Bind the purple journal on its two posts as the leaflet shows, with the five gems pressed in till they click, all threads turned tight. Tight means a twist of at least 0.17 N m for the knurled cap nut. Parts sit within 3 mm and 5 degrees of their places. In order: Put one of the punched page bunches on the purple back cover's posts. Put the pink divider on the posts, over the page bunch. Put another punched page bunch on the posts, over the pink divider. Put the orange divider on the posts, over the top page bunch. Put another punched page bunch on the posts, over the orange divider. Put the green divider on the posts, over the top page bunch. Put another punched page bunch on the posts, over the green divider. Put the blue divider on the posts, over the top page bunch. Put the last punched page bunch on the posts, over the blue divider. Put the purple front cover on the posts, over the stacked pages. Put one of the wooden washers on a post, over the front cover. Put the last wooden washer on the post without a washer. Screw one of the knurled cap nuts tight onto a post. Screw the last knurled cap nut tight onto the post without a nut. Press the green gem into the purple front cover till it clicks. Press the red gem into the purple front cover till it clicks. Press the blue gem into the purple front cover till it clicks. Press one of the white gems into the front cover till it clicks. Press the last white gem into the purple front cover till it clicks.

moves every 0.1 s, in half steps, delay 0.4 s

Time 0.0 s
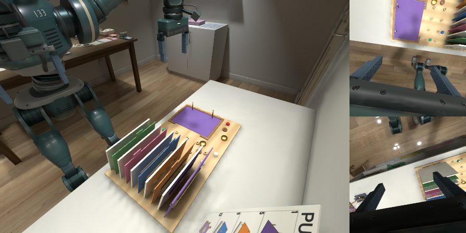C539 R416548340501600500567500574110e351505303 L497555413501600500433500426110e465494481

hold
B503500505
B512498518
B524497535
B535496549
B542496559
B544496564
B544496564
B540497559
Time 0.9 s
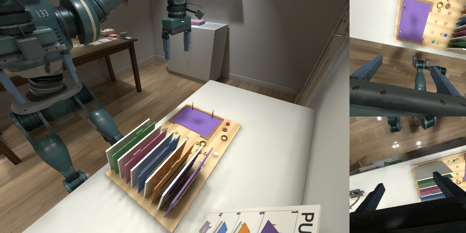C539 R426548340501600500561499579110e361505299 L502555419501600500439501421110e465494483

B533497549
B523498535
B512499518
hold
hold
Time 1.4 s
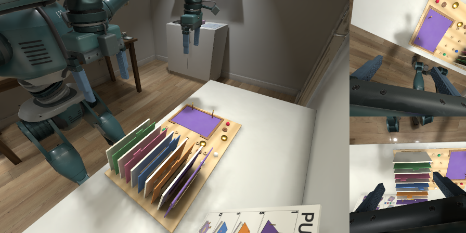C539 R462548343501600500541500591110e407505289 L517555437501600500459500409110e465494492

hold
hold
hold
hold
hold
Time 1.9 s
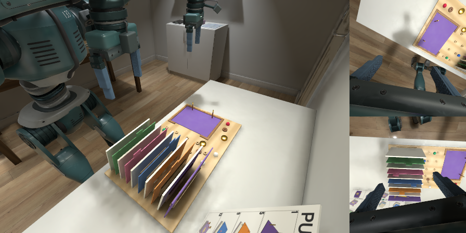C539 R468548345501600500537500593110e420505288 L518555442501600500463500407110e465494494

L500500502
L502498508500494500500
L504496518498486500500
L506492530496478500500
L508490544494470500500
L508490554492460500500
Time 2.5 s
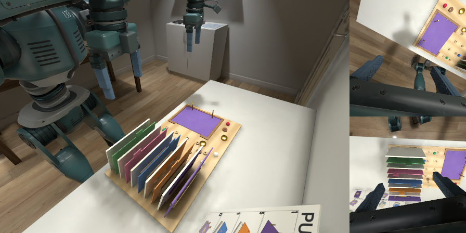C539 R468548345501600500537500593110e420505288 L519555442501600500463500407110e465494494

L506492564492452500500e470512536
L504494570490446504500e466516538
L500498574486440506500e464528544
L496506578482434508500e464540546
L492516576480432512500e466548544
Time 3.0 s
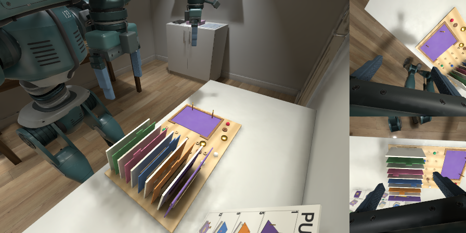C539 R468548345501600500537500593110e420505288 L521553453502600495492495400110e461496501

L490526570478430518500e468556540
L486536562476432522500e470564536
L486546550476436524500e474572530
L488556534476442526500e480578522
Re500500500 L490562518476450526500e490578512
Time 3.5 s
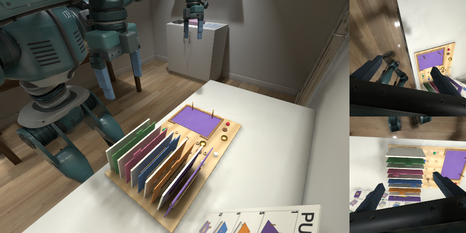C539 R468548345501600500537499593110e420505288 L520555474501598479551481416110e451505513

L494566502478462526500e498574504
L500566484482474522500e508572494
L504566472486484518500e518570486
L508560460488494516500e524564478
L512554448490500512500e532556472
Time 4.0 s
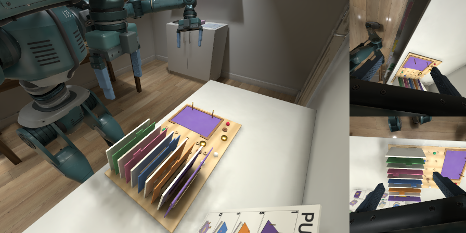C539 R468548345501600500537500593110e420505288 L517569484497589455591484462110e445526520

L518548438494506508500e538548466
L520542430496510506500e544540460
L522532424498512506500e548532454
L522522420502514504500e550520452
L522514418504516500500e550510452
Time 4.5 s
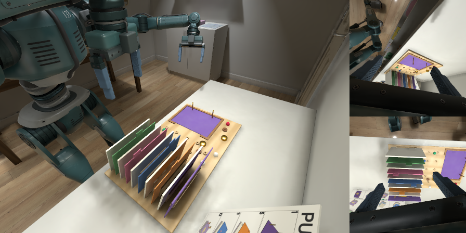C539 R468548345501600500537500593110e420505288 L519586474488582444596495472110e450544515

L522506420506516498500e548502452
L522498424508516498500e546494450
L520492428508516496500e544490450
L520486436510514496500e540484452
L518484442512514494500e536480456
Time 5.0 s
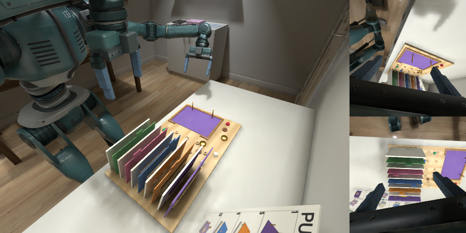C539 R468548345501600500537500593110e420505288 L525593452477582447591499459110e464552502

L518480450510512492500e532480460
L516480456510510492500e526480464
L514480464510510492500e522474470
L512482470510508494500
L510484476508506494500
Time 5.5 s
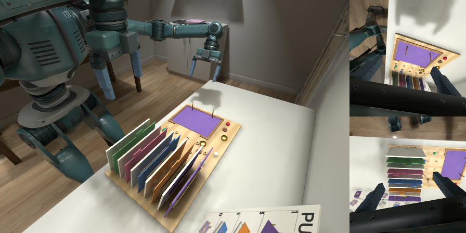C539 R468548345501600500537500593110e420505288 L530589434473587459584500446110e476548489

L508486482506504494500
L506490490504502496500e508486490
L504494494502502498500
hold
hold
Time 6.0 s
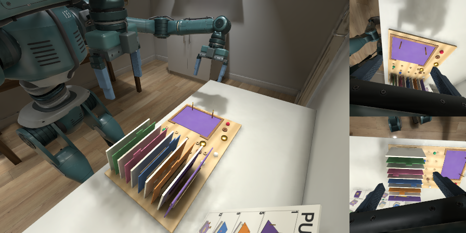C539 R468548345501600500537500593110e420505288 L534584425476592468580500440110e482543480

hold
R496504496504508502460
R490510492510518506460
R480518486518532510460
R472524480526544514460
R468528476530552516460
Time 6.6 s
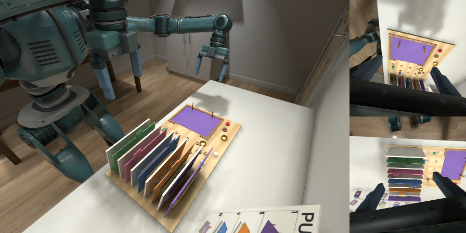C539 R468548345501600500537500593110e420505288 L535583424477593470579500439110e483541478

R468530476532556518460
R468530476532558518460
R470528476532556518460
R472526476532556518461e420532464
R472526474532556518500e414526470
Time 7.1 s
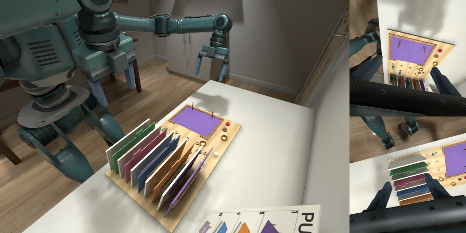C539 R462553340494598520566489574071e411512279 L535583424477593470579500439110e483541478

R472528474532556518500
R474528472532556520500
R476528472532556518500
R476532472530556518500
R478542472530554518500
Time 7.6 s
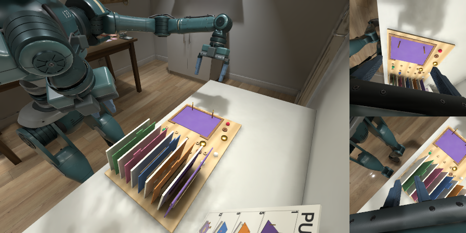C539 R454561333498585552596487524026e390522268 L535583424477593470579500439110e483541478

R480552472530552516500
R480560472528548514500
R482562474524544514500
R488548482516532510500
R492530488510518506500
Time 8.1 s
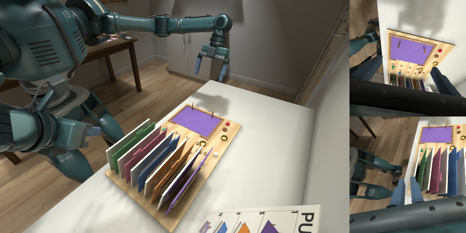C539 R447571325519567571595505470014e364530265 L534583424477593470579500439110e483541478

R496514494504508504500
R500504498
R500500500500500500500
hold
R500500500
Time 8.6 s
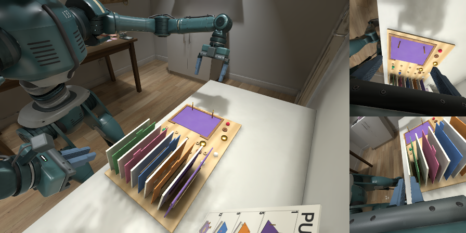C539 R443585320538556574578524442014e351532268 L535583424477593470579500439110e483541478

hold
R502504504
R506508510500500498500
R510514518
R512520522498500498500
R514524526498500498500
R516526528498500498500
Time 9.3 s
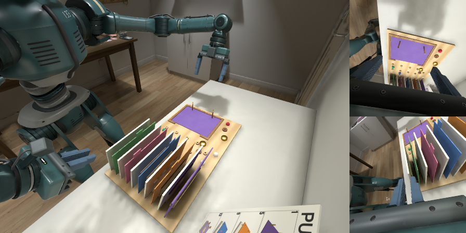C539 R443585319539556574577525441014e351532268 L534583424477593470579500439110e483541478

R516524530
R516524530
R516522528
R514520524e532506498
R510514518
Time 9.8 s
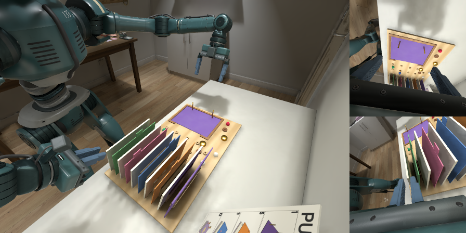C539 R447591326539556573578523441014e357534266 L535583424477593470579500439110e483541478

R506508512
R502506506
hold
hold
hold
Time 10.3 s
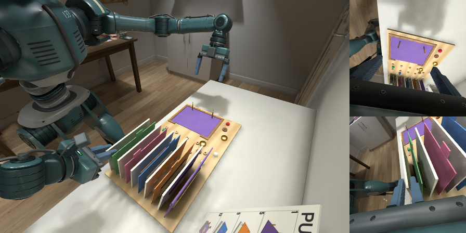C539 R451597333540556573578522441014e365537266 L535583424477593470579500439110e483541478

R500498500500500500486
hold
R500500500
hold
hold
hold
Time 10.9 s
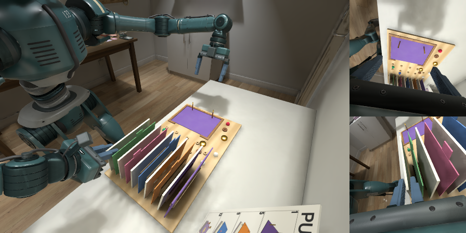C539 R451597334540556573578522441008e366537266 L535583424477593470579500439110e483541478

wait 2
R502492500
R506480500
R512458502
R520444510
R540442538
R562446566
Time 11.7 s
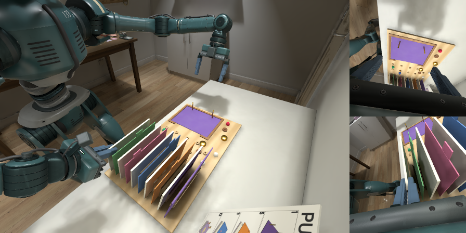C539 R451597334539556573578523441004e366537266 L535583424477593470579500439110e483541478

R572452578e606480508
R574456580
R574456580
R574456582
R572460582506506500500
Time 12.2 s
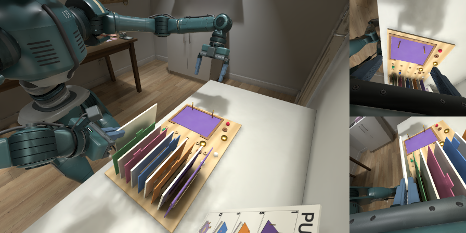C539 R460583342540556573578522441004e375534266 L534583424477593470579500439110e483541478

R568468578510516500500
R548486558514524500500e566430548
R526500538516526502500e552394556
R512506522518524504500e548366580
R510506512516522504500e542386588
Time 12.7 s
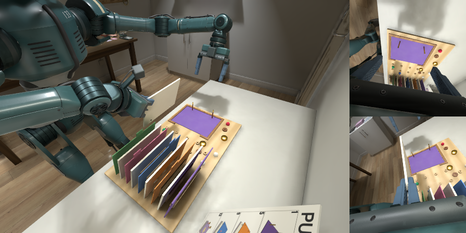C539 R481571365541555573577523440004e405525274 L535583424477593470579500439110e483541478

R514508510516528502500e536434574
R516512516520536502500e538478558
R520516524524544502500e544514544
R520520530530548504500e548550530
R520524534534552506500e550582520
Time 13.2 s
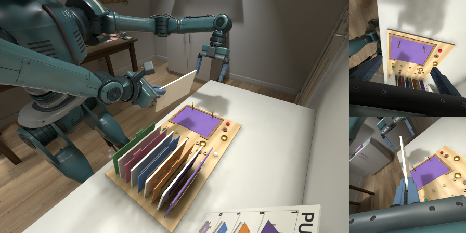C539 R488570376555545570562535430004e421498292 L535583424477593470579500439110e483541478

R520524534534556506500e548600520
R520524532534556504500
R520526532536556504500 L500500500
R518524534536556504500
R516526534536556504500e530590576
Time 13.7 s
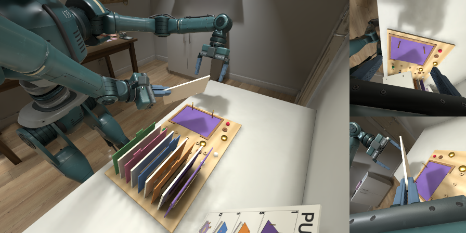C539 R494575384580531552529556422004e433505304 L535583424477593470579500439110e483541478

R514532530536550500500e520584578
R510540530538542496500
R510554526538530492500
R508564522538518484500
R504570518534508480500e474590528
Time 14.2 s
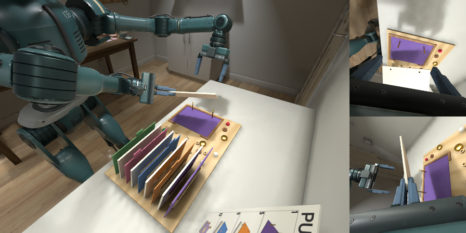C539 R499582393596525512486581443004e444532320 L535583424477593470579500439110e483541478

R502566516528502480500e464590514
R500552510522498484500e464576508
R500534506514498488500e474550504
R500516502506498494500e488524502
R500506502
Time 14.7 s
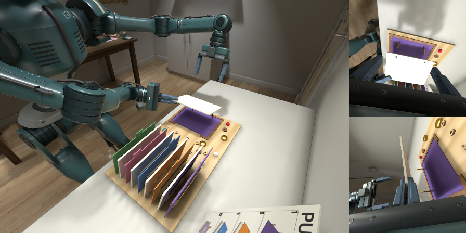C539 R501598399599515494484596479004e442557335 L535583424477593470579500439110e483541478

hold
hold
R502500500
R504502500
R504504502500502500500
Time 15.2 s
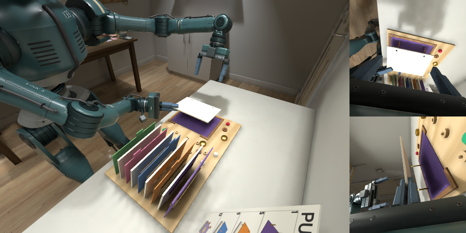C539 R502606401600507496492599491004e436569336 L535583424477593470579500439110e483541478

R504506502
R502508502
R500510502498500498500
R500512502
R500514500498500500500e490514502
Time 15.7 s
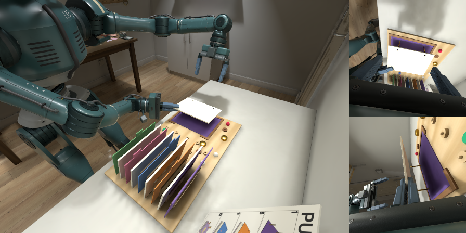C539 R502607401600508495492599490004e436569337 L535583424477593470579500439110e483541478

R500518500496500504500e488518500
R500520500496500504500e488518500
R500516500496500502500
R500512500496500502500
hold
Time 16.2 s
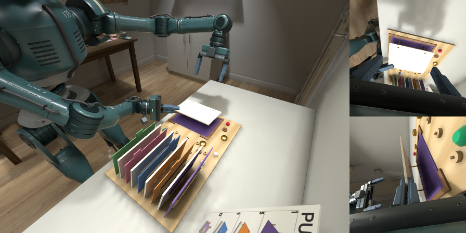C539 R503610401600508495492599489004e435571338 L535583424477593470579500439110e483541478

hold
hold
R500500502500500500536
hold
R500500500
hold
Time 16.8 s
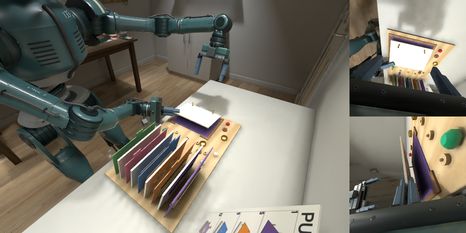C539 R503614401599510495489598486004e433574339 L535583424477593470579500439110e483541478

hold
hold
hold
hold
R496500500
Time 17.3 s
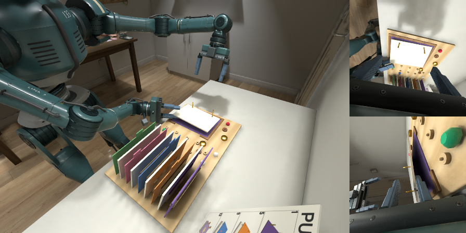C539 R503614401599510495489598486039e433574339 L535583424477593470579500439110e483541478

R492500500
R482500500
R472500502
R466494502
R464484502498500502500
R474456498494500504500
R494414496492500506500e526456474
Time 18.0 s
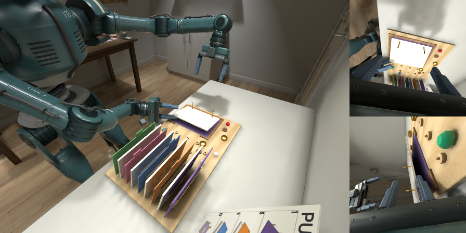C539 R500614401599510495489598486040e433574338 L535583424477593470579500439110e483541478

R506388486486496508500e536432460
R506384472482490508500e532422440
R500398446476480504500e518412412
R494416418470470500500
R490434398468462496500
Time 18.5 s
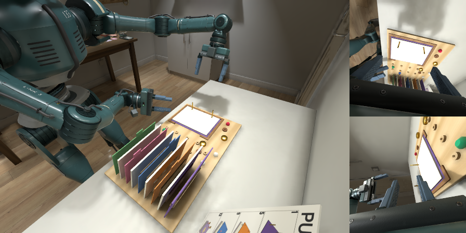C539 R494600401599514495485597481040e435570333 L535583424477593470579500439110e483541478

R486448388468456496500
R480458390468456496500e406384356
R474466396468458496500e388394380
R472476404470460496500e374430402
R470484412472460496500e362468416
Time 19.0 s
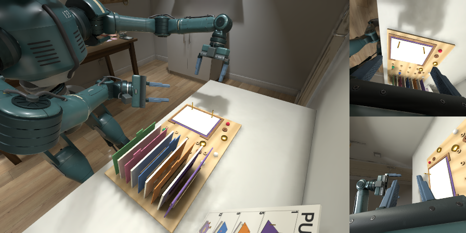C539 R493576381597516517494588453040e436545305 L535583424477593470579500439110e483541478

R468492418474462496500e364494434
R466496424474464496500e372512452
R466502432476466496500
R468508442478470498500
R466512438476472498500e418558494
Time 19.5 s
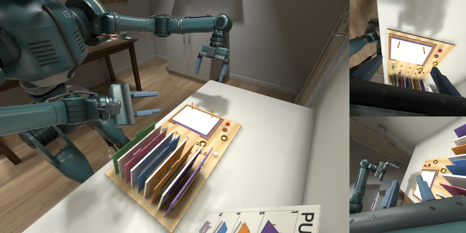C539 R485568354585522548521570431040e404523273 L535583424477593470579500439110e483541478

R460512428474468498500e426536498
R454516420472460496500
R450530412468456494500
R450546412468456496500
R454556420472460496500
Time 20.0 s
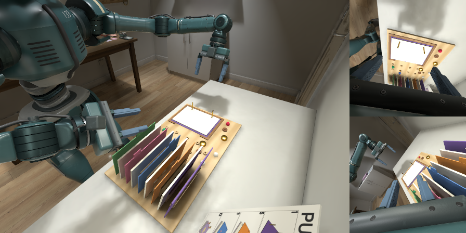C539 R475570334569534564543551426040e374533265 L535583424477593470579500439110e483541478

R462556434478468496500
R476542454484478498500
R488526476490488500500
R494512492
hold
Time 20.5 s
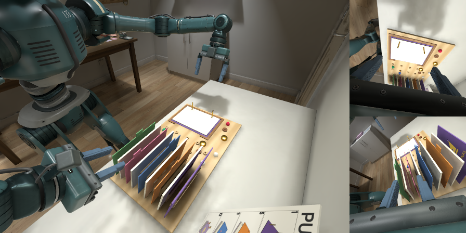C539 R462581311545551574572529437040e364535266 L535583424477593470579500439110e483541478

hold
hold
R504502504498498500472
R506506510
R510514520
R514518526500500498500
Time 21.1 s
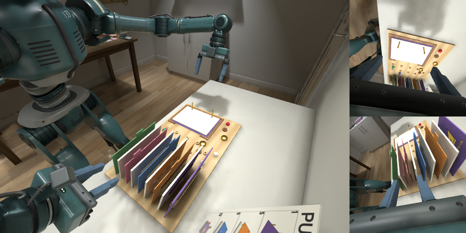C539 R459586306539555574577525441040e365536266 L535583424477593470579500439110e483541478

R516520530
R516522532
R516524532
R516524532498500498500
R516524530
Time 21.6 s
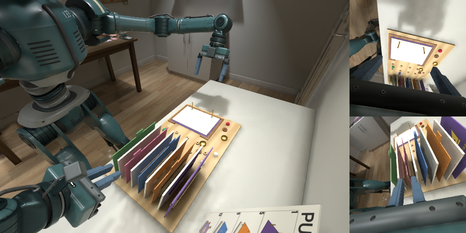C539 R461588310539556573577524441013e367538266 L535583424477593470579500439110e483541478

R514522526500500500500e526504502
R510516520e520504502
R508508512e512506502
Re504500500
hold
